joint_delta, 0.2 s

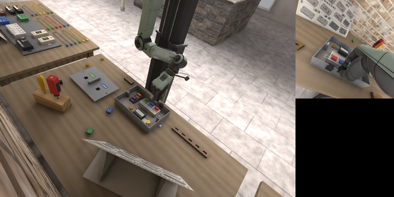R joints -99 -12 117 -42 -102 81, 169 325 82, 7 1 -100, 99 14 7, 2, tips 20 41 148, 23 71 150, 8 54 76, -14 52 67. Torso joints 781. Base. Camera 728 876 835, -47 -53 -71, -84 51 17

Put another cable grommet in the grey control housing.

R500499492501507506498t503522493i502479492m500499501r500500500 B500500500
